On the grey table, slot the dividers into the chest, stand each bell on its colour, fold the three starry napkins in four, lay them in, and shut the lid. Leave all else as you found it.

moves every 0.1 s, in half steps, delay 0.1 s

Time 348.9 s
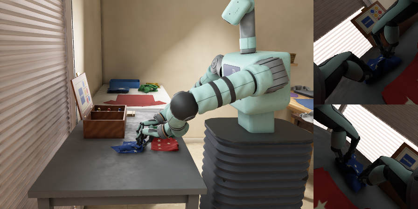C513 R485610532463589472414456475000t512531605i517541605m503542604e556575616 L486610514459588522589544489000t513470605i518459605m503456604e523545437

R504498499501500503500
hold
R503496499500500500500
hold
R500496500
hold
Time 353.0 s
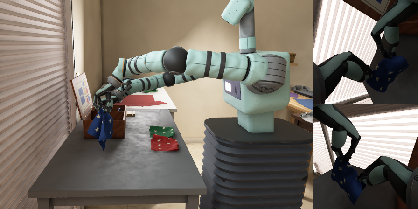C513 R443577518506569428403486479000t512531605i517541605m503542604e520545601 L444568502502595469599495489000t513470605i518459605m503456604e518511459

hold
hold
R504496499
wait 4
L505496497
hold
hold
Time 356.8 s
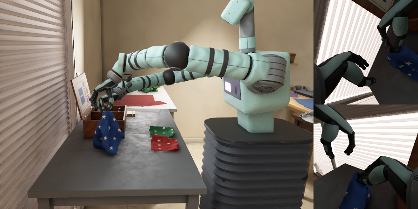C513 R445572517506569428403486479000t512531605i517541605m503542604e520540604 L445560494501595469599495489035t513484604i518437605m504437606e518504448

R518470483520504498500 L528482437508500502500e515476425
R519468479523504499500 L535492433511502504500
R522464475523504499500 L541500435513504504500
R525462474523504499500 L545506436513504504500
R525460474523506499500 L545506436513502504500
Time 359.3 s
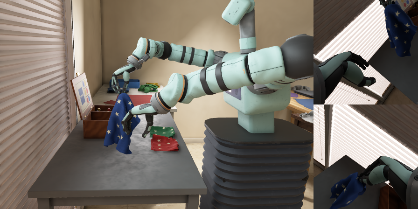C513 R466544485502597475400500493000t512532605i517541605m503542604e509505571 L486564429482597516596521482035t513484604i518437605m504437606e575502380

hold
hold
hold
hold
hold
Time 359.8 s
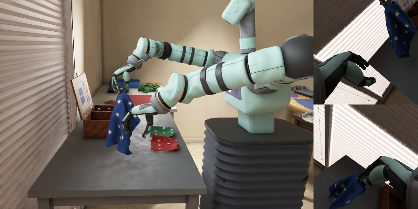C513 R466544485502597475400500493000t512532605i517541605m503542604e509505571 L486564429482597516596521482035t513484604i518437605m504437606e575502380

R503496505 L500496506
hold
L501498504
hold
hold
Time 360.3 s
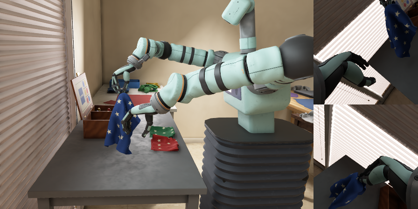C513 R466544486502597475400500493000t512532605i517541605m503542604e509505571 L486564430482597516596520482035t513484604i518437605m504437606e575502380

hold
hold
hold
hold
hold
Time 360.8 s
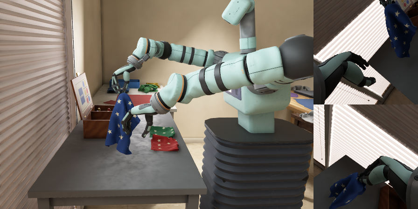C513 R466544486502597475400500493000t512532605i517541605m503542604e509505571 L486564430482597516596521482035t513484604i518437605m504437606e575502380

hold
hold
hold
hold
hold
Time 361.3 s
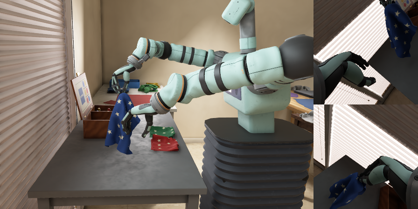C513 R466544486502597475400500493000t512532605i517541605m503542604e509505571 L486564430482597516596521482035t513484604i518437605m504437606e575502380

hold
hold
R504502495 L500500500500498500500t500502500i500498500m500498500
R504506487 L497504497501496498500t500505500i500496500m500496500
R503512476 L494510492501496496500
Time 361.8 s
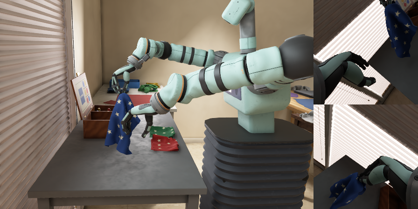C513 R466545485502597475400500493000t512532605i517541605m503542604e509505570 L485565430482597516596520483035t513485604i518436605m504436606e574502380

R504516466 L490516491501496496500t500503500
R506520462497500501500 L489520496501494496500
R507522464 L489520503499494496500
R506528481496500501500 L489520507499494497500
R502534501494500500500 L490520512499494497500
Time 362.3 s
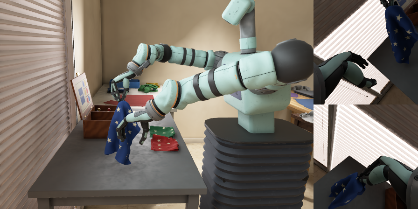C513 R467550475502597474400500493000t512532605i517541605m503542604e509508562 L482570428485598516598517487043t513489604i518433605m503433606e570505381

R500534521492500500500 L490520514499494497500
R500532534492500500500 L490520514497496497500
R501528538494500500500 L491520516499496497500
R500526540494500500500 L491518514498496499500
R500524542494500500500 L491518514498496499500
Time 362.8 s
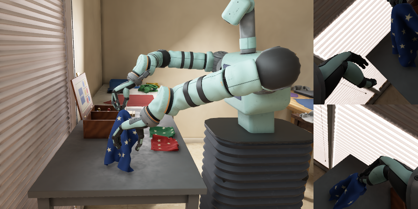C513 R466560480502595468400500493000t512532605i517541605m503542604e508516569 L479577431488598514599514492043t513489604i518433605m503433606e564509383

R499522544494500498500 L492518519499496497500
R497524543494500498500 L493516523499496496500
R498526541 L495514524497494495500
R500526540496500499500 L495512524497494495500
R500526540496500499500 L494512525499496497500
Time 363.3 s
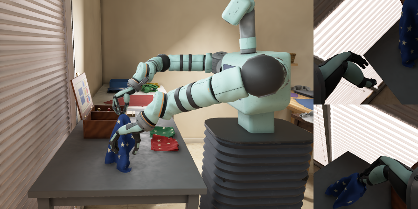C513 R465568491502593463400500493000t512532605i517541605m503542604e509522581 L476583436490599512599510496043t513489604i518433605m503433606e557513385

R498528539496500501500 L494512525499496497500
R499528537496500501500 L494512525499496497500
R499528537e509514530 L495512524499496497500e473508521
R499528537498500499500e512512529 L493512523499496497500
R499528537496500499500e512518529 L495512524499496496500
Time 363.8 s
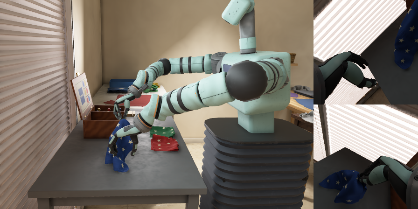C513 R465576501503592460400500493000t512531605i517541605m503542604e512527591 L474587442493599511600507500043t513489604i518433605m503433606e550516389

R499528535496500501500e512520529 L495514524499496496500
R499532535 L495514524499496497500
R500532534 L495512524499496497500
R500532534 L495512524499496497500
R501532532 L495512524499496497500
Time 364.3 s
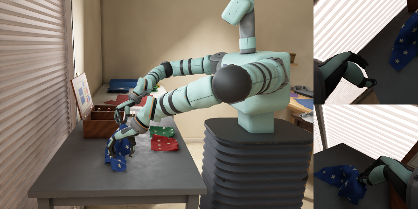C513 R464586511503591458400499493000t512531605i517541605m503542604e516532599 L472592448496599510600503504043t513489604i518433605m503433606e544520394

R500530527 L495512522499496497500
R499526523 L497510518499496497500
R501518517 L498506512499498497500
R503510511 L500502508
R502502507
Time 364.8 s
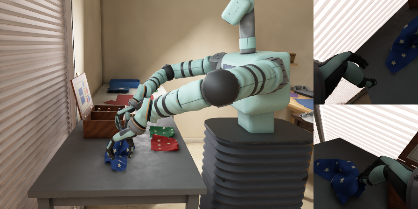C513 R463594518503591458400499493000t512531605i517541605m503542604e519537604 L470595454499600509600500507043t513489604i518433605m503433606e539523399

hold
hold
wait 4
R503496499
hold
hold
